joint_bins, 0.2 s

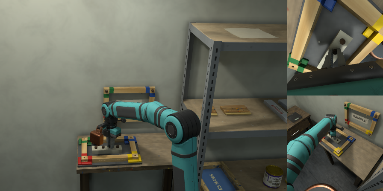R joints -45 7 104 0 70 -106, 515 460 851, 0 0 -100, -48 -88 0, 14. Base. Camera -1076 93 1882, 91 11 -40, 15 -99 5

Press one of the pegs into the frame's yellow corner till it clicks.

128 127 125 128 132 128 1 128 128 128
